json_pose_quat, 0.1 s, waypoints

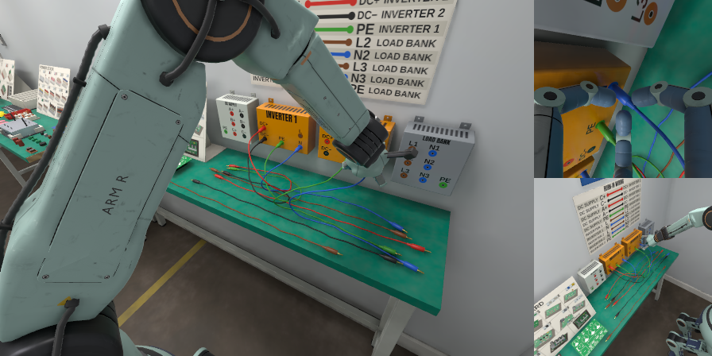R 618 -177 128, 74 0 -68, -66 19 -72, 20, tips 0 -17 133, 16 10 133, -15 10 133. Camera -2 -275 519, 66 47 -58, 55 -84 -6
{"arm": {"position": [0.618, -0.177, 0.128], "rotation": [0.311, -0.582, 0.706, -0.255], "gripper": 0.020, "thumb": [0.000, -0.017, 0.133], "index": [0.016, 0.010, 0.133], "middle": [-0.015, 0.010, 0.133]}}

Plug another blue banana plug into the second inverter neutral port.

{"arm": {"position": [0.605, -0.173, 0.140], "rotation": [0.312, -0.580, 0.710, -0.251], "gripper": 0.019, "index": [0.015, 0.009, 0.133], "middle": [-0.015, 0.009, 0.133]}}
